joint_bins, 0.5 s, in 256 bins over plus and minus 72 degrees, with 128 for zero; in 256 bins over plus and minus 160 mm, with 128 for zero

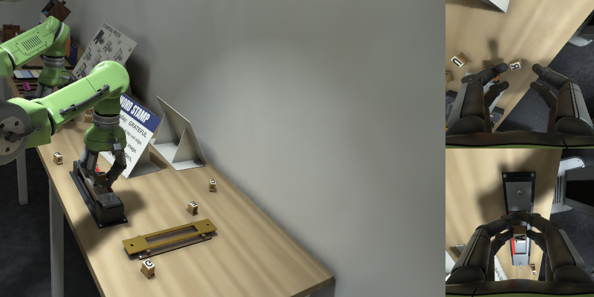R joints -25 -50 77 71 138 122 -6, 341 -74 82, 0 0 -100, -98 18 0, 0, tips 18 -7 146, 18 6 146, -18 18 147, -18 -18 147. L joints 29 -17 52 70 131 134 120, 414 377 82, 0 -1 -100, -95 -31 1, 40, tips 18 28 147, 18 -28 147, -18 -28 147, -18 28 147. Torso joints 780. Base. Camera -80 -794 600, 69 59 -43, 70 -69 18

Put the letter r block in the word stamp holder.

128 128 128 128 128 128 128 1 128 128 128 128 128 128 128 128 128 128 128 128 131 134 120 127 133 121 142 81 128 128 128 128 128 128 128 128 128 128 128 128 128 128 128 128
